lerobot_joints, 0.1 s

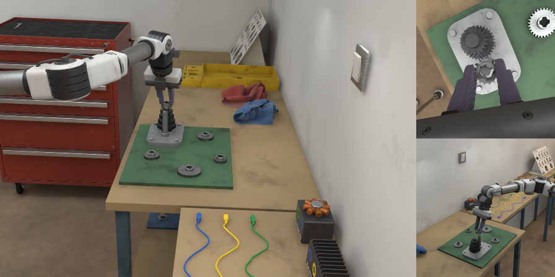R joints 10 98 -88 82 -79 72 -12, 751 381 157, 4 35 -94, 99 -11 1, 25. Torso joints 635. Camera 1034 -1051 699, -9 90 -42, 99 12 4
{"j1.pos": 10.1, "j2.pos": 97.8, "j3.pos": -88.3, "j4.pos": 81.9, "j5.pos": -78.5, "j6.pos": 72.5, "j7.pos": -12.4, "grip.pos": 23, "t1.pos": 634.8}

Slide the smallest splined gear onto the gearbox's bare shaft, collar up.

{"j1.pos": 10.7, "j2.pos": 97.5, "j3.pos": -88.6, "j4.pos": 83.1, "j5.pos": -78.9, "j6.pos": 72.0, "j7.pos": -11.8, "grip.pos": 0, "t1.pos": 634.8}
